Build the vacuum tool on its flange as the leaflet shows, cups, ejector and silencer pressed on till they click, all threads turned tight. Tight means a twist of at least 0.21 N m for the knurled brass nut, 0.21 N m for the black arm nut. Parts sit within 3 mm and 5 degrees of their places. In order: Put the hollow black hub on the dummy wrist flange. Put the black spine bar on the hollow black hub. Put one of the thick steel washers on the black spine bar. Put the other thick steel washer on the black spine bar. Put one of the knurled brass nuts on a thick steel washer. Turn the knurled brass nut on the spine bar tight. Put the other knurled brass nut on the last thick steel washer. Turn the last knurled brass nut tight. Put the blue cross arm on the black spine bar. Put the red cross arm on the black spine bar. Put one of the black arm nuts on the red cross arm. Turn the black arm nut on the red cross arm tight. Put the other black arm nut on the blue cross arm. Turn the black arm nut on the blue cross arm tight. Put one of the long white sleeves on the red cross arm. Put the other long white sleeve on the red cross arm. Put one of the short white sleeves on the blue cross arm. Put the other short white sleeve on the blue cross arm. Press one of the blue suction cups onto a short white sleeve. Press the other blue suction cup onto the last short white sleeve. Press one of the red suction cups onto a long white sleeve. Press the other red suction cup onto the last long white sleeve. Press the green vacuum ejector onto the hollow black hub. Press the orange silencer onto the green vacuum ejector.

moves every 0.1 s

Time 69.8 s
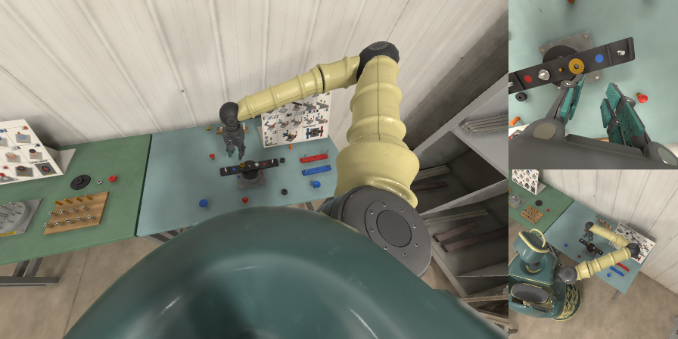C557 R476660378500600501404499529040e591564382 E467557

R468497547501467500500e471498510
R468501548501466500500e469499510
R468503548501466500500e467500510
R467504548501466500500e464502510
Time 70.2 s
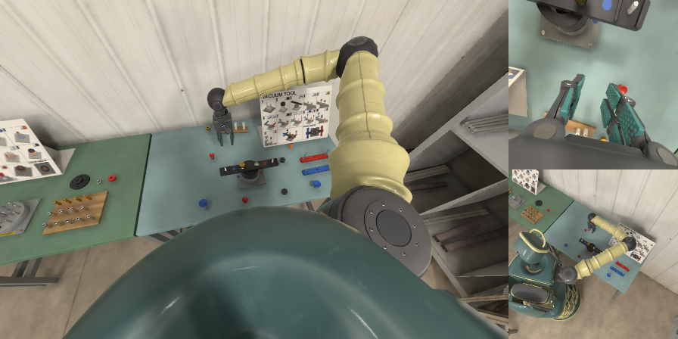C557 R462660399500600501402500479040e577563386 E467557

R467508547501466500500e463504509
R467510547502466500500e462507508
R468511547502466500500e461511507
R468512548502466500500
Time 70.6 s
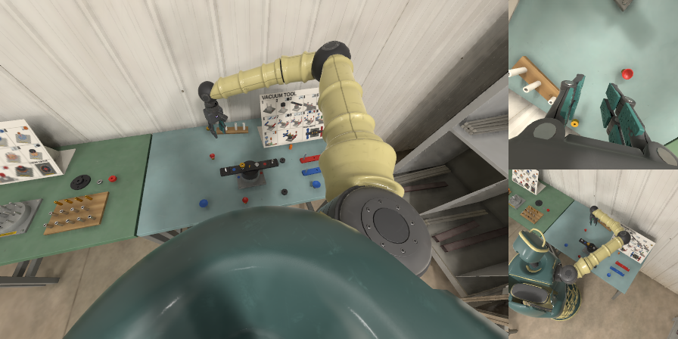C557 R450664417500600502421501439040e560567390 E467557

R469514546502467500500
R468516546502467500500
R469518546502467499500
R469520546502467499500
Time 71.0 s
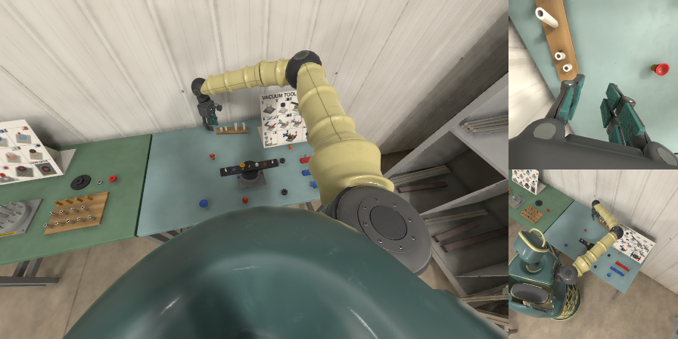C557 R435671440500600502465502406040e541574392 E467557

R471523543502469500500
R473526539502472500500
R479527531502477500500
R485526522502483500500
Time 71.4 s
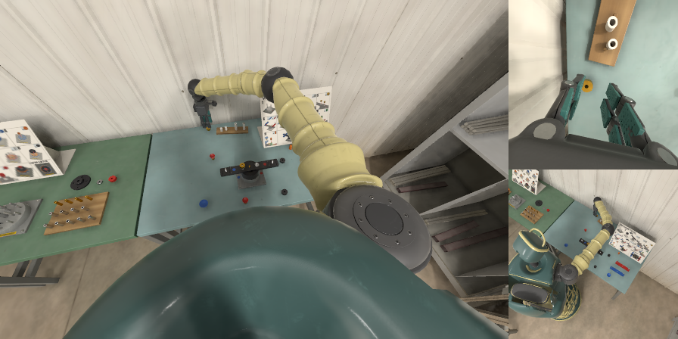C557 R425682455499600503503503400040e520585389 E467557

R492521513502490500500
R496514505
R499507501
R500503499501500500500
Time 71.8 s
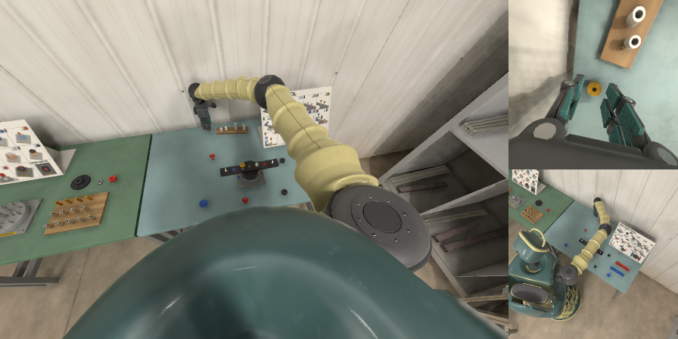C557 R423687458499600504509504400040e514590387 E467557

hold
hold
R500504500
R500508500
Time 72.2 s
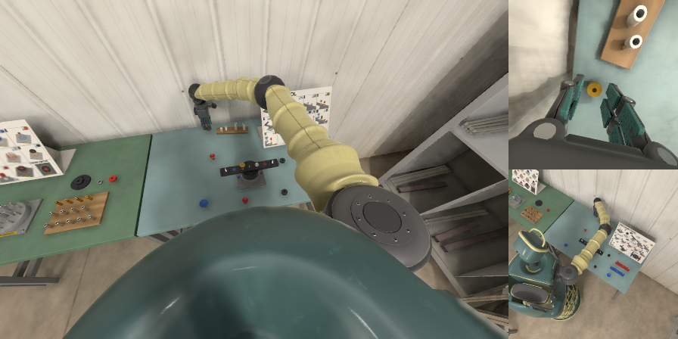C557 R423689458499600504509504400040e514591387 E467557

R500512499
R499512499
R500510499
R500506500500500500460
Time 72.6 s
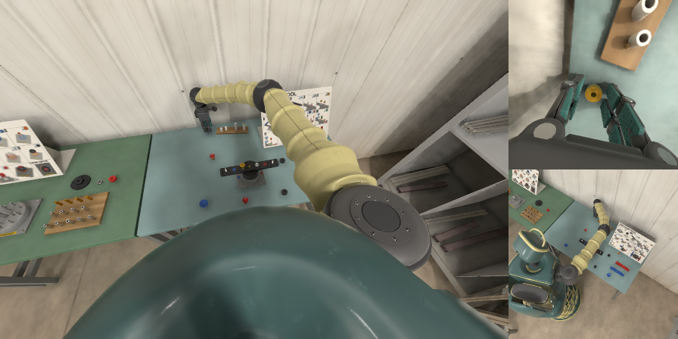C557 R423693458499600504509504400040e512594386 E467557

hold
hold
R500500499
hold
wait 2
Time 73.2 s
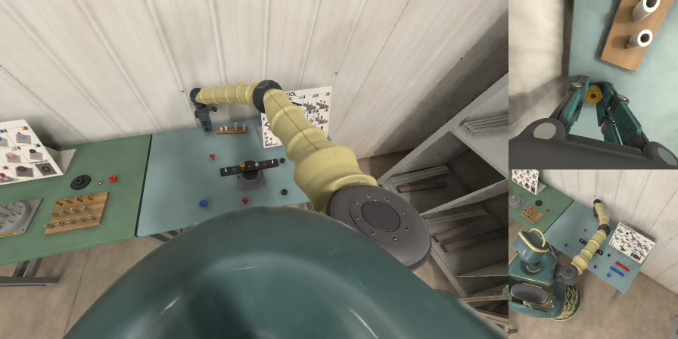C557 R423694458499600504509504400025e512594386 E467557

R501494498500499500500
R504487496500496500500
R511477489500490499500
R518470480500483499500
